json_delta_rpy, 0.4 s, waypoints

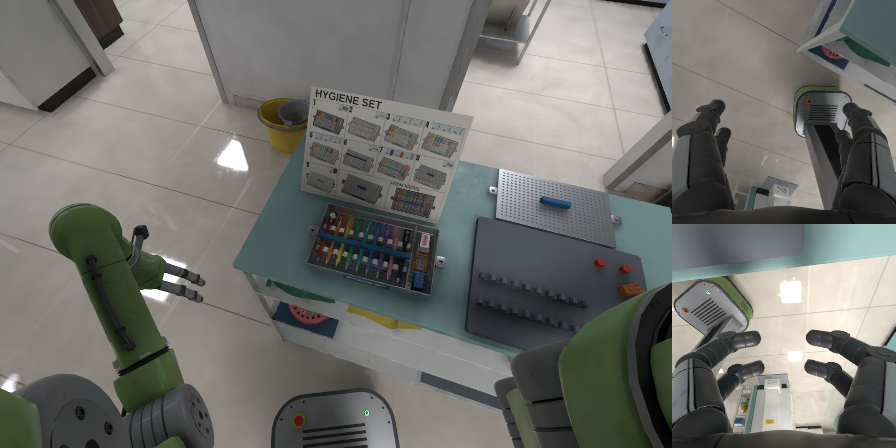R 35 -653 940, -21 11 -97, -47 -88 0, 44, tips 19 -30 131, 18 30 131, -18 30 130, -18 -30 130. L 380 335 987, 0 0 -100, 0 -100 0, 126, tips 18 74 147, 18 -74 147, -18 -74 147, -18 74 147. Base. Head -6 57. Camera 100 -6 1643, 54 -5 -84, -10 -100 0

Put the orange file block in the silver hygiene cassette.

{"right": {"position": {"x": -0.1, "y": -1.5, "z": -1.2}, "rotation": {"roll": 0.1, "pitch": 0.0, "yaw": 0.0}, "index": {"index_x": 0.0, "index_y": -0.3, "index_z": -0.1}, "middle": {"middle_x": 0.0, "middle_y": -0.2, "middle_z": 0.0}, "ring": {"ring_x": 0.0, "ring_y": 0.3, "ring_z": 0.0}}, "left": {"position": {"x": -0.1, "y": -1.6, "z": 0.7}, "rotation": {"roll": 0.1, "pitch": 0.0, "yaw": 0.0}}, "base": {"forward": -45.7, "left": -97.6, "turn_left": 13.4}}
